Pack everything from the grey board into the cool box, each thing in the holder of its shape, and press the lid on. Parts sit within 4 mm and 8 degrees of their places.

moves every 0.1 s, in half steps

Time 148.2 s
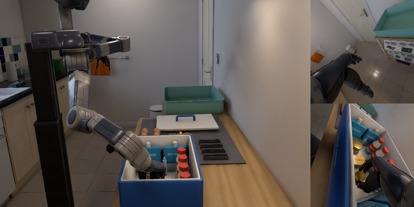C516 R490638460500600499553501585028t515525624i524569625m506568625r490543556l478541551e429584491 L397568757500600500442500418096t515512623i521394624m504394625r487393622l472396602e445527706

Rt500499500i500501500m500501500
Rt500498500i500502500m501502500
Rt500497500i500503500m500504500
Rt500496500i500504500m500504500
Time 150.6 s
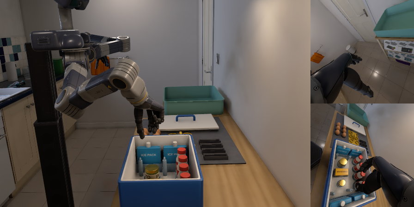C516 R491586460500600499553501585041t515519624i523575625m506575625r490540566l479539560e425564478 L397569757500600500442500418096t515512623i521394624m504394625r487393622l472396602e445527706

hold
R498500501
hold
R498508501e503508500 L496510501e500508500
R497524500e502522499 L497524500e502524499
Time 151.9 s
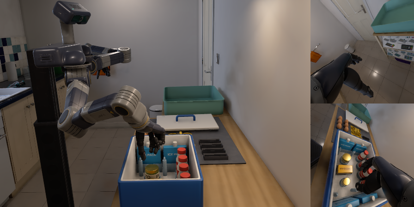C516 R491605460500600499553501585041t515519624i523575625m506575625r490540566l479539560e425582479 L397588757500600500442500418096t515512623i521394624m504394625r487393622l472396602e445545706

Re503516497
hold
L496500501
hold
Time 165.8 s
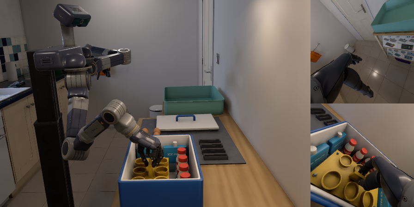C516 R491623478502600500600498500010t515532624i524556626m506556626r490542556l478542551e414620506 L397589757500600500442500418096t515512623i521394624m504394625r487393622l472396602e445547706

Rt500497500i500504500m500504500
Rt500496500i500506500m500507500r500499502l500499501
Rt500497500r500497503l501497503
Rt500501500r500499506l500499504
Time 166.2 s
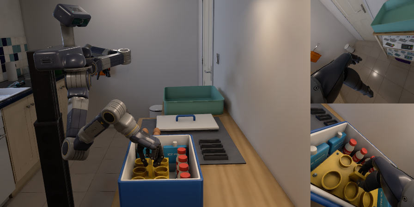C516 R491623478502600500600498500019t515528624i523562625m506563625r490541558l478541552e414620506 L397589757500600500442500418096t515512623i521394624m504394625r487393622l472396602e445547706

R500492500t500502500r500499504l500499503
R499478498r500500503l500499506
R497460503500496500500t500492500i500509500m500509500r500500502
R498444510500488500500t500484500i500517500m500516500r500500502
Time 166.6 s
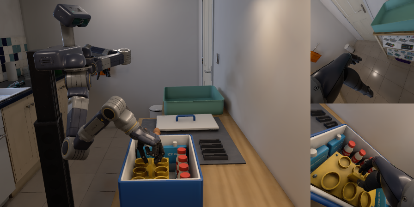C516 R491619478502600500600498501022t515529624i523565625m506565626r490540562l478539558e415618504 L397589757500600500442500418096t515512623i521394624m504394625r487393622l472396602e445547706

R499440530500480500500r500500502
R500446558501474502500r500500502
R501460581501472502500r500500502e517486486
R503474595500476500500e514496498
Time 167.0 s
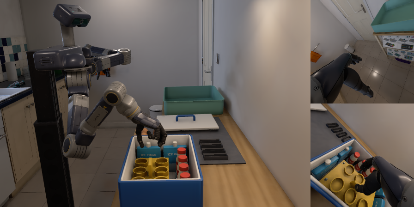C516 R492607490501600500598499519051t515514624i523580625m506580626r490540565l478539559e418613498 L397589757500600500442500418096t515512623i521394624m504394625r487393622l472396602e445547706

R500486601500480500500
R500494603501482502500
R501498602501484502500e512504508
R501504602502484499500e504500502
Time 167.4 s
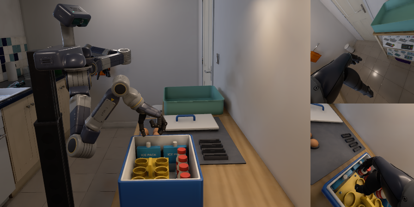C516 R493606512501600500595500532051t515514624i523580625m506580626r490540566l478539559e422614500 L397589757500600500442500418096t515512623i521394624m504394625r487393622l472396602e445547706

R501506602502486499500e512504508
R500508603503486500500e524508516
R501510602501486502500e530508519
R501514602500486500500e531508521
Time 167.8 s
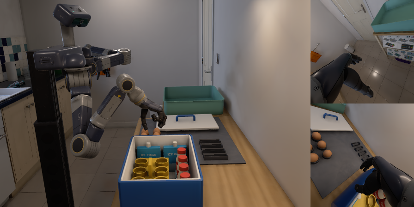C516 R493608535500600500591500542051t515514624i523580625m506580626r490540566l478539559e426616503 L396589757500600500442500418096t515512623i521394624m504394625r487393622l472396602e445547706

R501516602500484500500e531508521
R501518599502484499500e532508522
R500524598502482499500e528508526
R500532598502480499500
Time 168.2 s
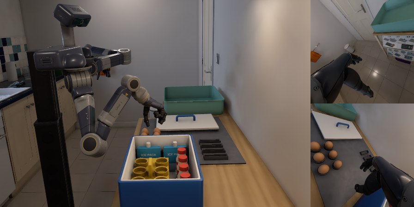C516 R494612557500600500585500553051t515514624i523580625m506580626r490540566l478539559e433617508 L397589757500600500442500418096t515512623i521394624m504394625r487393622l472396602e445547706

R502540594500478500500
R501550587500476500500
R500562574500474500500
R499572557503474500500
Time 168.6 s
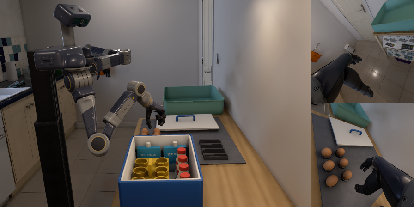C516 R495623576500600499574501568051t515514624i523580625m506580626r490540566l478539559e435620515 L397589758500600500442500418096t515512623i521394624m504394625r487393622l472396602e445547706

R499568535502476499500
R499552514502484499500
R500530503502490499500
R499512498
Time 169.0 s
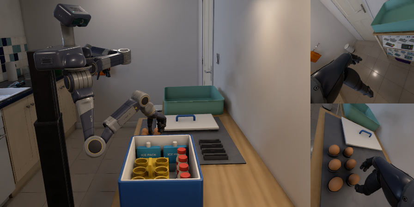C516 R495635582500600500564500577051t515514624i523580625m506580626r490540566l478539559e429624519 L396589757500600500442500418096t515512623i521394624m504394625r487393622l472396602e444547706

R497502497500500500500
hold
hold
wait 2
R499500496
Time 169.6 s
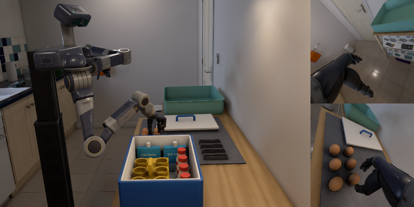C516 R495635582500600500564500577051t515514624i523580625m506580626r490540566l478539559e429624519 L396589757500600500442500418096t515512623i521394624m504394625r487393622l472396602e444547706

hold
hold
hold
R497510497
R499524498
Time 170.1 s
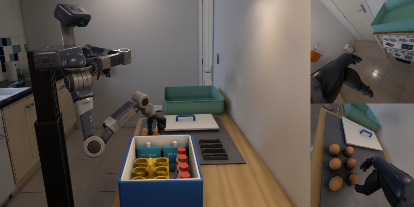C516 R495636581500600500564500577051t515514624i523580625m506580626r490540566l478539559e428625519 L397589757500600500442500418096t515512623i521394624m504394625r487393622l472396602e444547706

R499534498
R499538498t500505500i500496500m500495500
R499536498t500506500i500495500
R499528498i500495500m500495500
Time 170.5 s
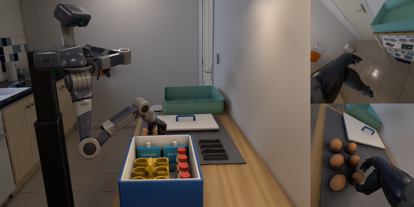C516 R495644581500600500564500577045t515517624i523577625m506576626r490540566l478539559e422627524 L396589757500600500442500418096t515512623i521394624m504394625r487393622l472396602e444547706

R497516497t500504500i500495500m500494500
Rt500504500i500495500m500494500
Ri500495500m500494500
Rt500499500i500499500m500499499
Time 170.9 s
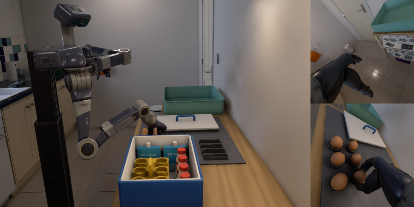C516 R495646581500600500564500577037t515520624i524572626m506571626r490540566l478539559e420628525 L396589757500600500442500418096t515512623i521394624m504394625r487393622l472396602e445547706

Rt500504500i500499500m500498499
Rt501509498i500497499m500496498r500501498l501501498
Rt501513498i500495499m500495499r500500497
Rl501501497
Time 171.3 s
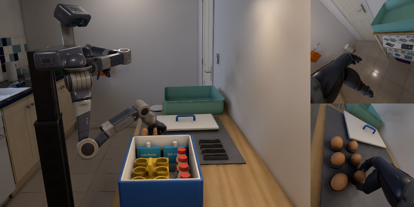C516 R495646581500600500564500577036t515521624i524572625m506571625r490540564l479540558e420628525 L396589757500600500442500418096t515512623i521394624m504394625r487393622l472396602e445547706

R499496498i499494499m500493498r500500497
R499482498500498500500r500500497l500500498
R499464496500496500500l500500498
R498436486500492500500r500500497l500500498
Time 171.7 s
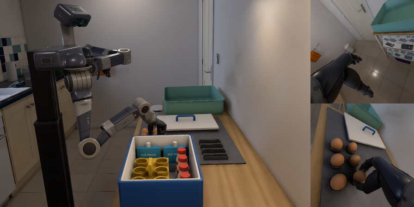C516 R495642581500600500563500578035t515521624i524572625m507570625r490540561l479540555e423627522 L397589758500600500442500418096t515512623i521394624m504394625r487393622l472396602e445547706

R495412470502488499500
R492408451502486499500t500512498r500501497l500501498
R491414434500486500500
R487426418498488501500
